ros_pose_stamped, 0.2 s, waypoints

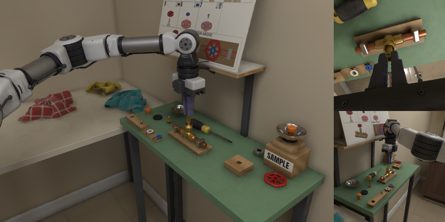R 775 -172 117, 0 -1 -100, -27 -96 1, 8. Camera 161 -648 485, 66 62 -42, 67 -74 -4
pose: {position: {x: 0.7749, y: -0.1716, z: 0.1173}, orientation: {x: 0.991, y: -0.137, z: 0.001, w: 0.003}}
gripper: {position: 0.0077}

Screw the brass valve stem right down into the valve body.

pose: {position: {x: 0.7750, y: -0.1711, z: 0.1175}, orientation: {x: 0.991, y: -0.136, z: -0.001, w: 0.003}}
gripper: {position: 0.0350}
